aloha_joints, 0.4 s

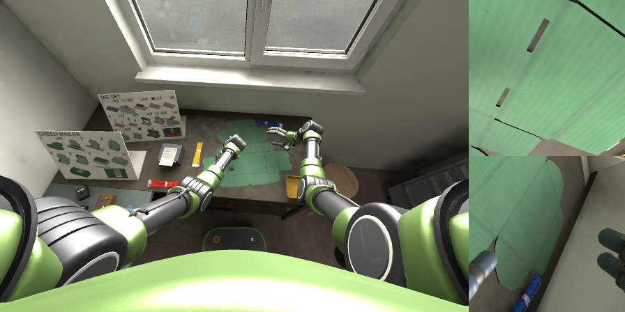R joints 15 24 58 22 -78 -83, 657 -213 873, 39 80 -47, 21 42 88, 88, tips 0 -53 145, 12 52 147, -12 52 147. L joints -27 25 49 -28 -103 -27, 535 69 776, 16 9 -98, -52 85 -1, 126, tips 0 103 127, 12 -102 129, -12 -103 129. Torso joints 713. Base. Head 0 62. Camera 99 -1 1700, 47 0 -88, 1 -100 0
[-0.470, 0.430, 0.854, -0.482, -1.804, -0.471, 1.00, 0.000, 0.103, 0.127, 0.012, -0.102, 0.129, -0.012, -0.103, 0.129, 0.270, 0.422, 1.005, 0.387, -1.368, -1.456, 0.70, 0.000, -0.053, 0.145, 0.012, 0.052, 0.147, -0.012, 0.052, 0.147, 0.713, 0.000, 0.000, 0.000, 0.005, 1.082]

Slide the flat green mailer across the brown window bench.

[-0.471, 0.445, 0.807, -0.478, -1.777, -0.454, 1.00, 0.000, 0.099, 0.130, 0.012, -0.099, 0.131, -0.012, -0.099, 0.131, 0.270, 0.423, 1.004, 0.387, -1.368, -1.457, 0.70, 0.000, -0.053, 0.146, 0.012, 0.052, 0.147, -0.012, 0.052, 0.147, 0.713, 0.000, 0.000, 0.000, 0.000, 1.082]
